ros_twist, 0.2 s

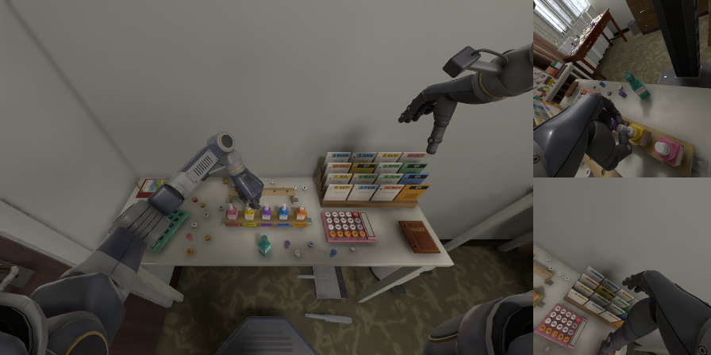R 484 -343 434, 0 0 -100, 100 0 0, 96, tips 15 -12 123, 21 106 124, 4 106 125, -13 107 122, -28 104 102. L 502 61 113, 0 -1 -100, 65 76 -1, 2, tips 18 -34 106, 19 -57 108, 6 -45 66, -10 -41 59, -22 -40 54. Base. Head 0 48. Camera 113 -1 693, 67 0 -74, 0 -100 0

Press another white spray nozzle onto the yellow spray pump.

right_twist: {linear: {x: 0.000, y: 0.000, z: 0.000}, angular: {x: 0.00, y: 0.00, z: 0.00}}
right_gripper: {position: 0.096}
right_thumb: {thumb_x: 0.000, thumb_y: 0.000, thumb_z: 0.000}
right_index: {index_x: 0.000, index_y: 0.000, index_z: 0.000}
right_middle: {middle_x: 0.000, middle_y: 0.000, middle_z: 0.000}
right_ring: {ring_x: 0.000, ring_y: 0.000, ring_z: 0.000}
right_little: {little_x: 0.000, little_y: 0.000, little_z: 0.000}
left_twist: {linear: {x: 0.000, y: 0.000, z: 0.000}, angular: {x: 0.00, y: 0.00, z: 0.00}}
left_gripper: {position: 0.000}
left_thumb: {thumb_x: -0.006, thumb_y: 0.001, thumb_z: 0.000}
left_index: {index_x: 0.000, index_y: 0.000, index_z: 0.000}
left_middle: {middle_x: 0.000, middle_y: -0.002, middle_z: -0.007}
left_ring: {ring_x: 0.001, ring_y: -0.006, ring_z: -0.005}
left_little: {little_x: -0.003, little_y: -0.008, little_z: -0.006}
cmd_vel: {linear: {x: 0.000, y: 0.000}, angular: {z: 0.00}}
head: {pan: 0.00, tilt: 0.00}
